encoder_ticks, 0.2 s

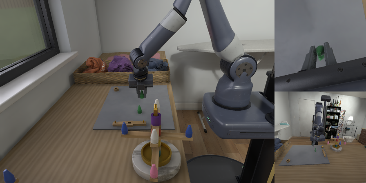R joints -2 37 98 -27 49 -70, 470 -61 93, 0 -34 -94, -100 -1 0, 20. Torso joints 479. Camera 422 775 524, 8 -89 -44, -100 -6 -5
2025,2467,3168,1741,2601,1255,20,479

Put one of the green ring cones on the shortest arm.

1943,2478,3149,1762,2633,1315,10,479
